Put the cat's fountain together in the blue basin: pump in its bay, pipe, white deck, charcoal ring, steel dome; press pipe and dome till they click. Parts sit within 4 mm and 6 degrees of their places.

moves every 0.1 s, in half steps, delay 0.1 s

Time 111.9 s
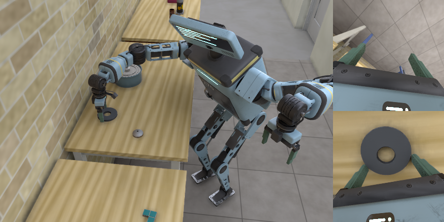C540 R415765561500600500504500400107e462705623 L607706438500600499554500416110e667666484

R500500500500500500495
R500500500
R500500500500500500495
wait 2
R502482507
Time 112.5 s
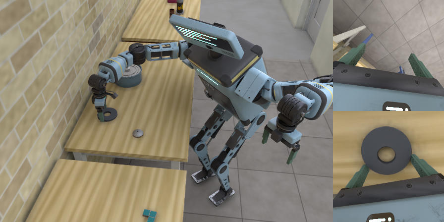C540 R415765561500600500504500400107e462705623 L607706438500600499554500416110e667666484

R505462520
R510444545
R515438569
R518440587e501462598
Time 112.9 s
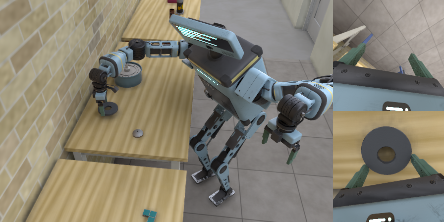C540 R416756568500600500504500400107e461701629 L607706438500600499554500416110e667666484

R523444592
R524448595
R524452597
R521456598
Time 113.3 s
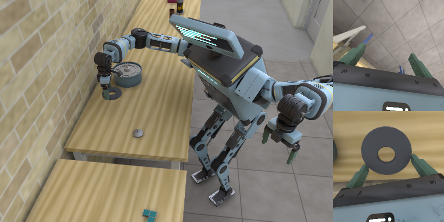C540 R421745588499600500504500400107e462695651 L607706438499600499554500416110e667666484

R521458598
R523458598
R523458598
R523462600501500498500
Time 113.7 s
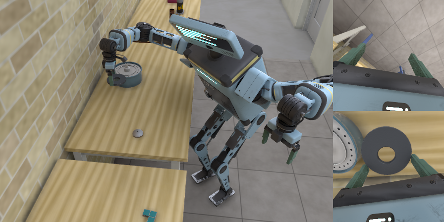C540 R426736609499600500504500400107e468693670 L607706438499600499554500416110e667666484

R523464600
R525468601
R524472603
R524482605
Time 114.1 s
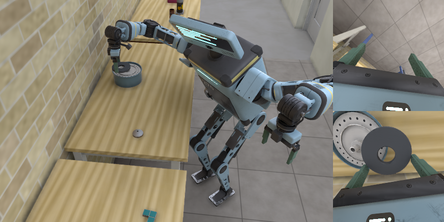C540 R432728634500600500504500400107e480697690 L607706438499600499554500416110e667666484

R523496598
R518516574
R510530543
R503524518
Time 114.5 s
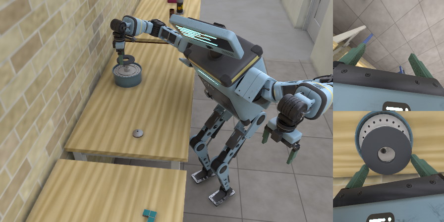C540 R435730650500600500504500400107e488702700 L607706438499600499554500416110e667666484

hold
R500500500
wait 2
R500500500498500499500
R500512500
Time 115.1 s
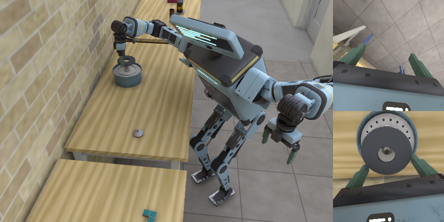C540 R435731650500600500504500400107e489702700 L607706438500600499554500416110e667666484

R498530499500500500500
R496542499
R498544499
R500534500
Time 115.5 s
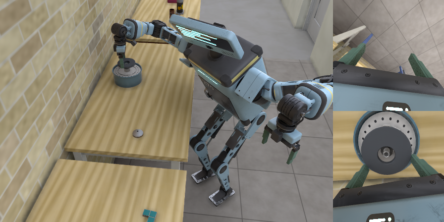C540 R435737650500600499504499400107e489703701 L607706438500600499554500416110e667666484

hold
R500502500
hold
hold
R500502500
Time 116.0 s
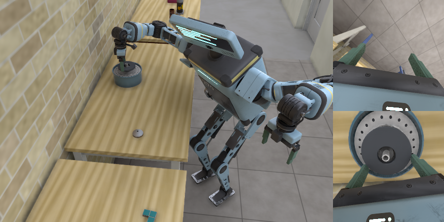C540 R435741650500600500504500400107e490704702 L607706438500600499554500416110e667666484

R500506500
R500510500
R500510500
R500510500
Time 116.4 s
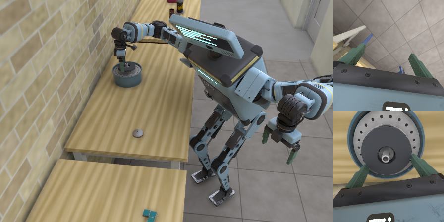C540 R435742650500600500504500400107e490704702 L607706438500600499554500416110e667666484

R500512500
R500512500
R500510500
R500510500
